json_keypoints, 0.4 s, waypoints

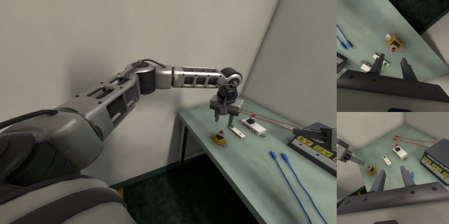R 562 -132 1011, 68 46 -57, 57 -82 0, 42. L 575 98 930, 21 -12 -97, 7 99 -11, 46. Base. Camera 109 54 1259, 65 50 -58, 61 -79 0
{"right": {"points": [480.5, -187.1, 1079.9, 544.1, -106.0, 1011.1, 579.2, -157.1, 1011.3]}, "left": {"points": [550.4, 112.1, 1046.4, 577.4, 130.6, 926.3, 572.8, 64.9, 933.4]}, "base": [0.0, 0.0, 0.000]}

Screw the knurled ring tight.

{"right": {"points": [480.8, -187.2, 1080.1, 544.6, -106.3, 1011.2, 579.6, -157.3, 1011.4]}, "left": {"points": [529.6, 125.5, 1066.6, 570.4, 134.1, 949.3, 564.4, 69.3, 961.1]}, "base": [0.1, 0.0, 0.000]}
